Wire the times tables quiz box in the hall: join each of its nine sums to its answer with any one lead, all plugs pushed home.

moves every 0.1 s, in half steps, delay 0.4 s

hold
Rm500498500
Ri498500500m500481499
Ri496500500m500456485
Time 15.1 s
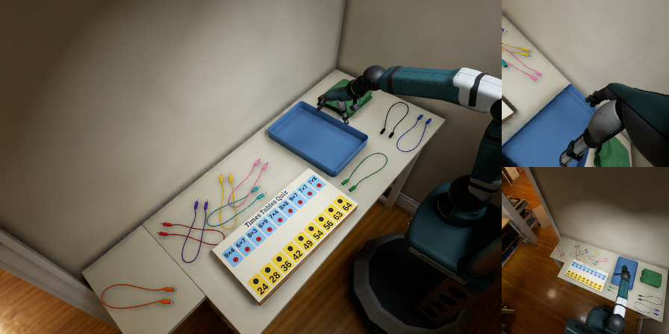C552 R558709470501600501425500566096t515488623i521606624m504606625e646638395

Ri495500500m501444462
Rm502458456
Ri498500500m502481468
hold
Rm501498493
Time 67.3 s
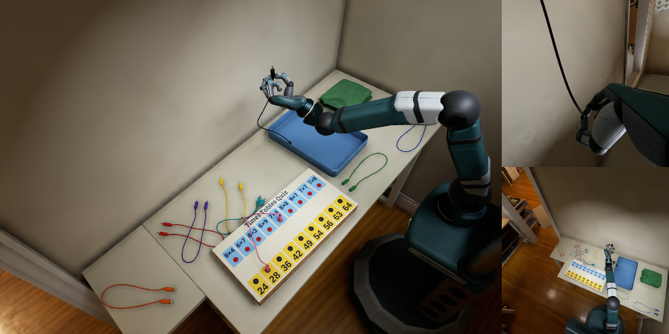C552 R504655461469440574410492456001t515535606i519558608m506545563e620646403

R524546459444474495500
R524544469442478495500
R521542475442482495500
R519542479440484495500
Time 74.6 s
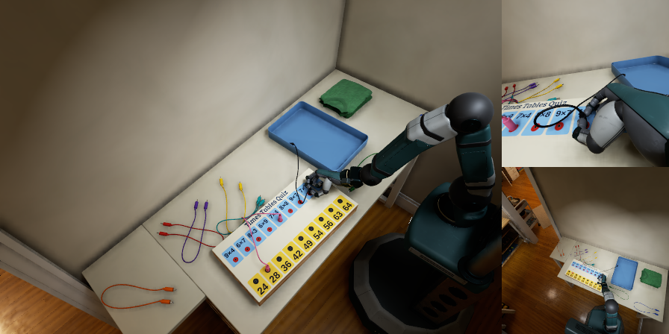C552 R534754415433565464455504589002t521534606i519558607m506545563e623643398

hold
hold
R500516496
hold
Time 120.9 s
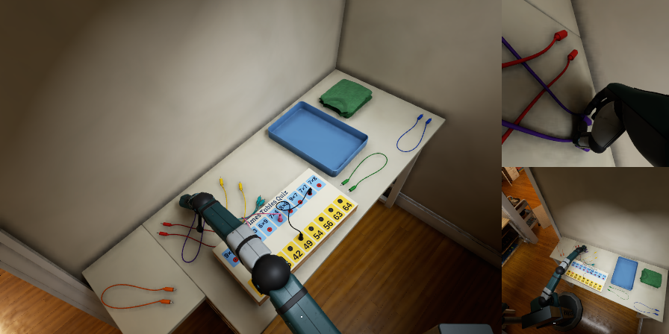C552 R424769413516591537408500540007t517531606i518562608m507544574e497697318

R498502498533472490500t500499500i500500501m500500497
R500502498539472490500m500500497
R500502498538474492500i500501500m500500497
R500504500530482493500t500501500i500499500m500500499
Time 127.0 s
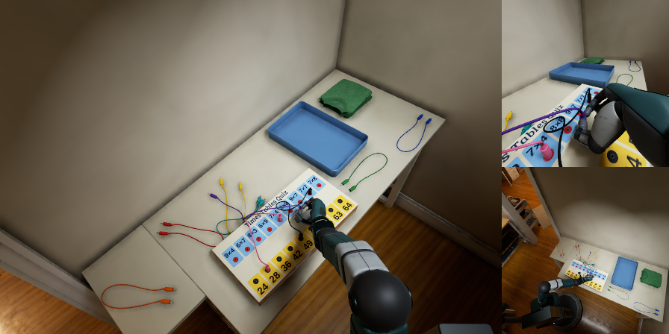C552 R523746392444572541559500581002t518535607i518557608m507545562e544644289

R490512502500498500500
R488504501
R490504500
R496508500
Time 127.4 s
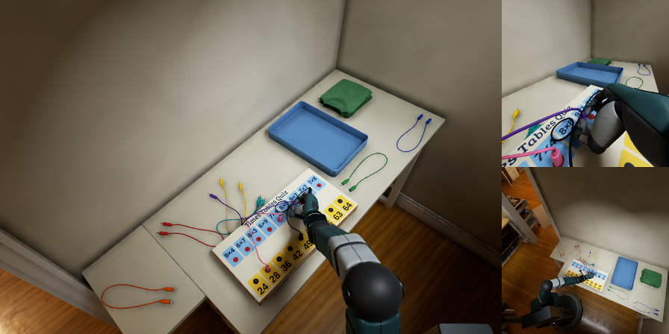C552 R518748398445574538554497584002t518535607i518557608m507545562e542646293

R498508500500500500500
hold
R500504500t500509495m500500501
hold
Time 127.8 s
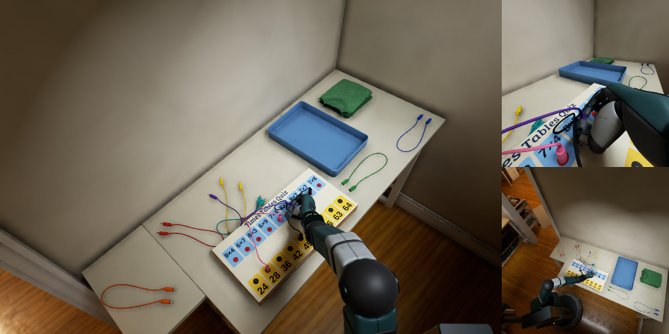C552 R516749398444574537553498585002t518535607i518557608m507545562e541647295

Rt500511494i502489494
Rt501513493i503488493
Rt501516491i503485491
Rt501517490i502484489
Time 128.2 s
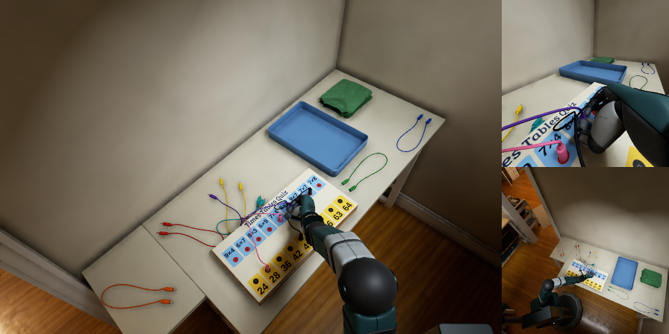C552 R515750398444574537553498585002t518535607i518557608m507545562e541648296

R500504502t502519488i498483488
R500512500
R500518498
R500520498
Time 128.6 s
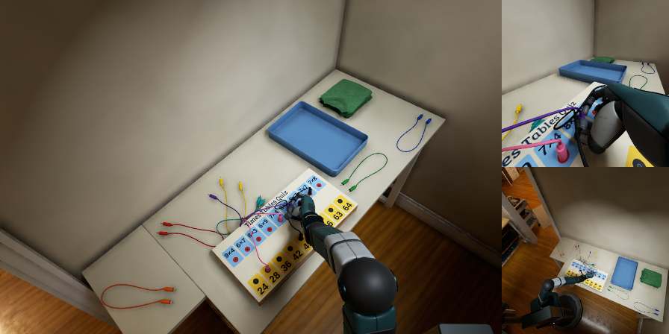C552 R515751398444574537553498585001t518535606i524557609m507545563e541648296

R500522496500500500500
R500526498
R498526500
R498524500
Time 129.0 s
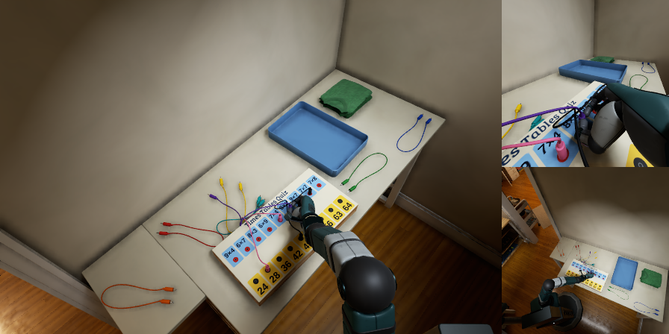C552 R515752398444574537553497585001t518535607i519557608m507545563e541648297

R498522500
R496518500
hold
hold
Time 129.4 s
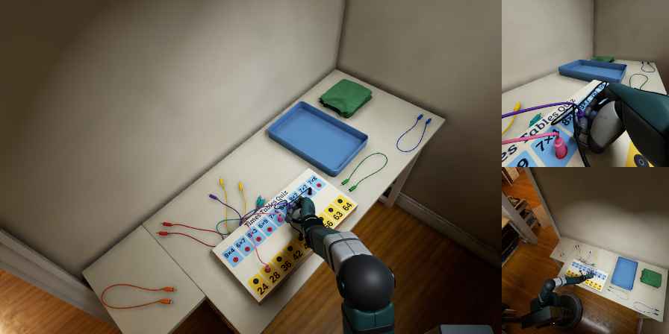C552 R516754397444574538553497585001t520535606i519557608m507545563e540649298

hold
hold
Rt501517491
hold
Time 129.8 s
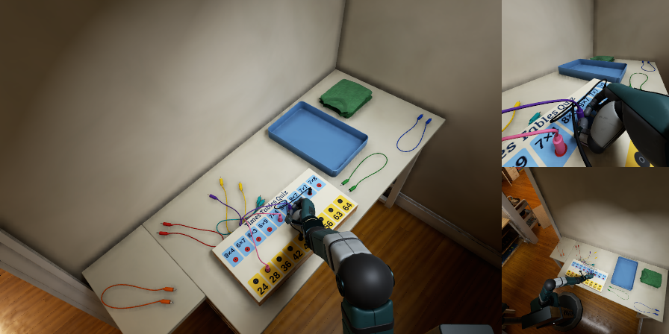C552 R516755397444574538553497585001t519536605i519558608m507545563e540650299

hold
R498504500t501513493i503486491
R500498500t500504498i501495497
R500498500t500499500i500501500
R500496500t500496501i500503500
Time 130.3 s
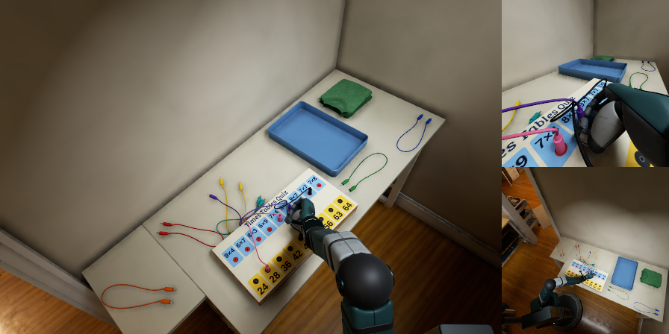C552 R516755397444574538553497585000t519536605i519558608m507545563e540650299

R498494502500500502500t501494501i500505500
R498492504502502504500t501496500
R496492504502504506500t500498500i500504500m500499504
R494490504502504508500t498504501i500494500m499498512
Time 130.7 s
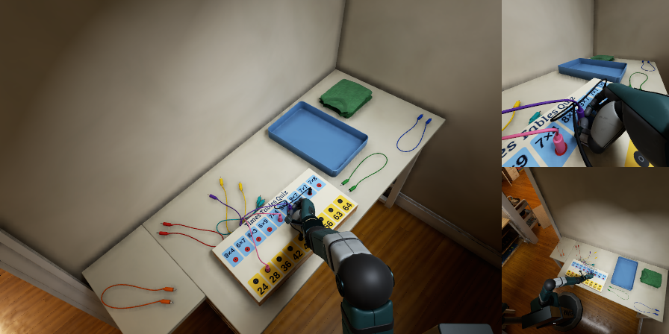C552 R516755397444574537553497585001t519536605i518558608m507545563e540649298

R492490504502504508500i500494499
R494494504
R498496502500502502500t501501499i501497498
Rt502508495i502490494m500500498
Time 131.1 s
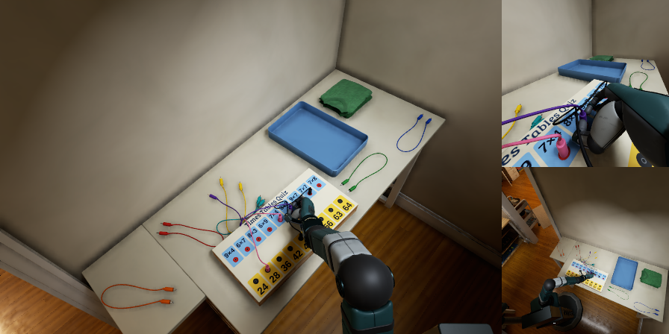C552 R515753398442572539555499584007t519532605i518563608m507545565e540649298

Rt502515491i503485491m500500497
R498500500500500500500t502517490i503484490
Rt502516491m500500497
Rt502512493i502488493m500500497
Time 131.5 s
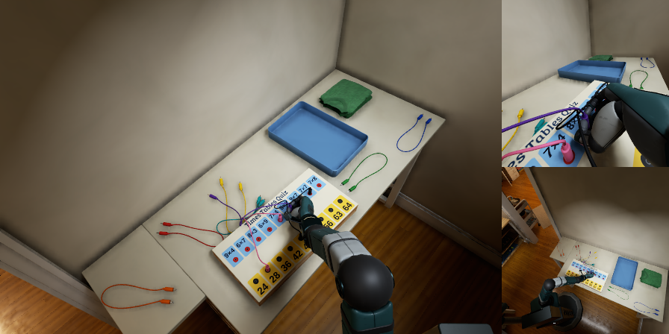C552 R514752398440570540556500583002t517534607i518559608m506543574e540649297

Rt502511494m501500497
Rt502513493i502486492m501500497
Rt502515492i501484490m500500497
Rt502517491i502483489m500500497
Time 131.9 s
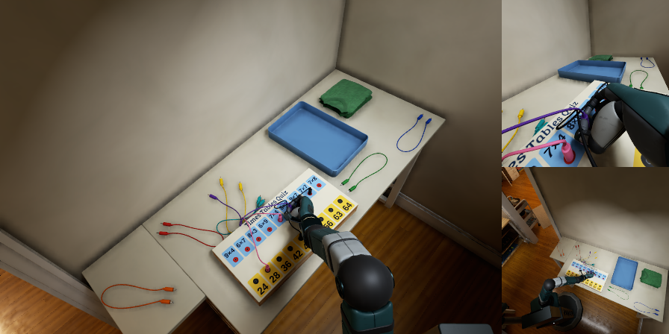C552 R514752398440569540556500583001t517535606i519558608m506543570e540649297

Rt502513493i503486492m500500497
Rt501509495i502490494m500500497
R502502500500502502500t502508496i502491495m500501498
R502502498500504506500t501510495i502489494
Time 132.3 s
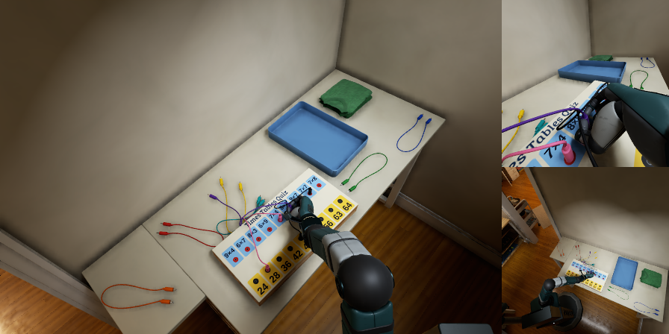C552 R514751398440569540556500583001t517535606i518558608m507543566e540649297

R502504498502506510500t501509495i502490494m500502499
R504506498501508512500t501511494i502488493
R502514498500506508500t502513493i503486492
R500520498t502515492i503485491
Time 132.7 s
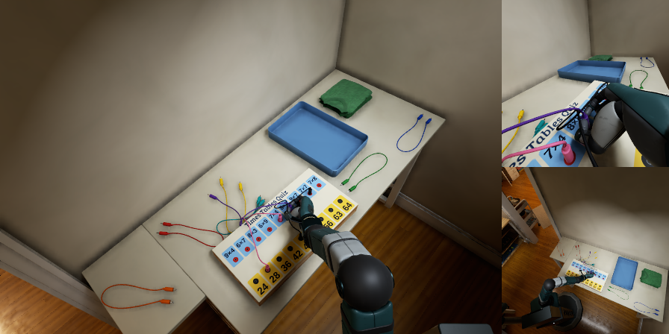C552 R514752398440569541557501582001t517535606i518558608m507544563e540649298

R500524498t502516491i504483490
R500526496t501518490i504482488
R498524496
R498522496
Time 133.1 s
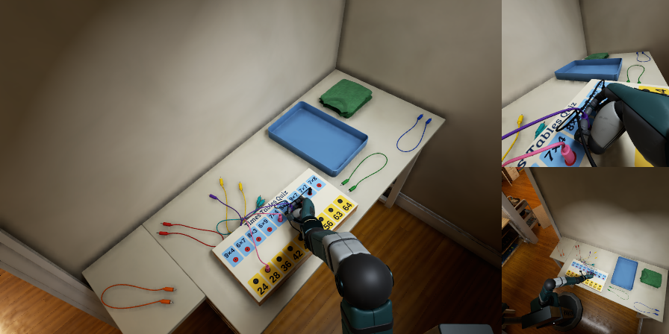C552 R514752398437564544560504580002t518535606i518558608m507545562e540649299

hold
hold
R498516496
hold
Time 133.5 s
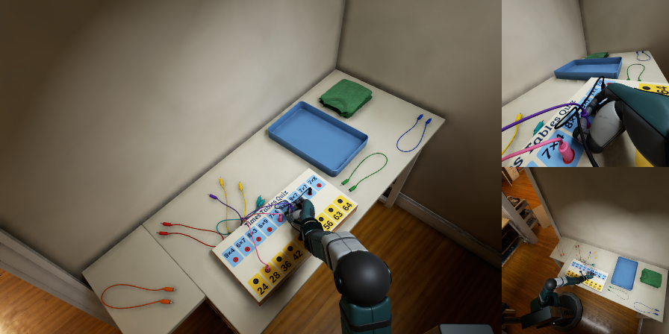C552 R515754398437564545560503580002t521535605i518558608m507545562e540651300

Rt499514493i503485491
R498504498t499505498i501494497
R500498500t500499500i500501500
R500496502t501496502i500503500
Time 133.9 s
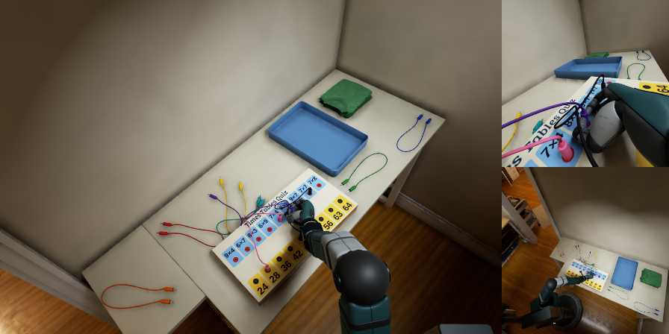C552 R515755398438564545560503580001t521536605i518558608m507545562e540651301

R500496502t500495501i499504500
R498494502502498498500i500503500
R498492502502496496500t496501499i501494499m500498512
R498490502502496494500t496501500i501494499
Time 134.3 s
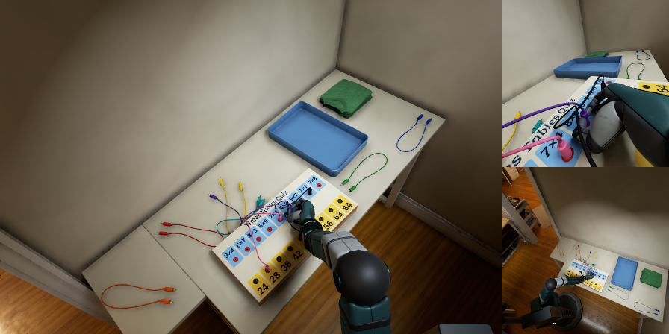C552 R515755398438565544560504580003t521534606i518559609m507545562e540651301

R498490500502496494500i501494500
R498494500t499501500i500499500
Rt501508497i501494497m500500499
Rt502514493i502488492m500500497
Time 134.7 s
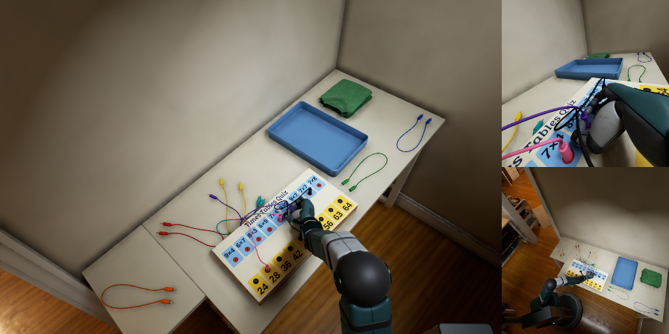C552 R514754399438565544559502581005t520531606i519559608m507543568e540650300

Rt502519489i503484488
Rt502517490m500500497
Rt502518490i503482488m500500497
R500498500m500500497
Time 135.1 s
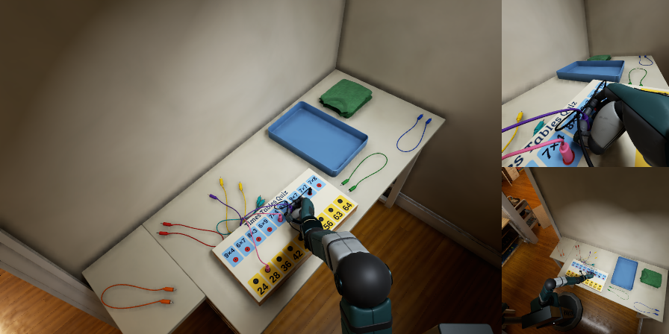C552 R514753399439566543558500581002t518533606i519556608m507543573e540650299

Rt502517491i503483489m500500497
Rt502513493i502487491m500500497
R500502498t502509496i502490494m500500497
R500506498m500500497
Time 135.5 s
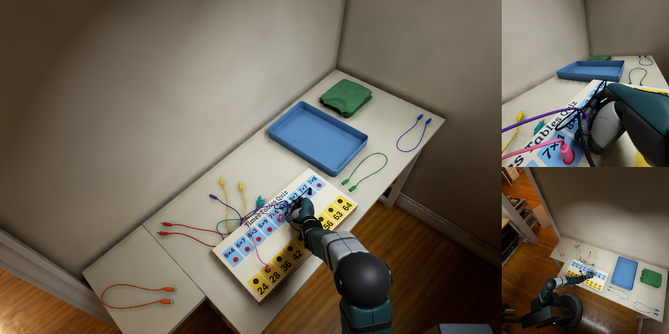C552 R514753399439566543558500581001t518534606i519556609m507543569e540650299

R500510498500500498500m500500497
R500516498m500501498
R500520496t501511495i501488493
R500520496498500500500t501513494i502487492m500501499
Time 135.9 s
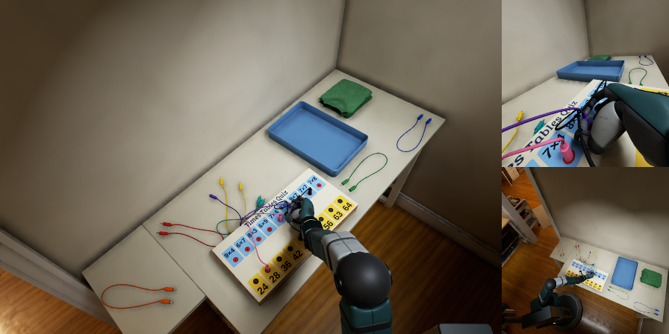C552 R514753398439566543558500581001t518534606i520556609m507543566e540650299

Rt500514493i500485490m500501499
R498514498t500516492i498485490
Rt501517491i502483488
hold
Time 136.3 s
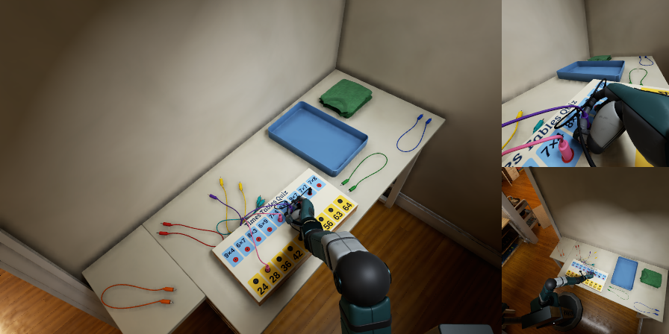C552 R514754398439566544558499582000t520534606i523556608m507544563e540651300

Rt501514493i502486491
R500508496t500505498i501494497
R500500498t500499500i501500500
R500496498t500497501i501502500
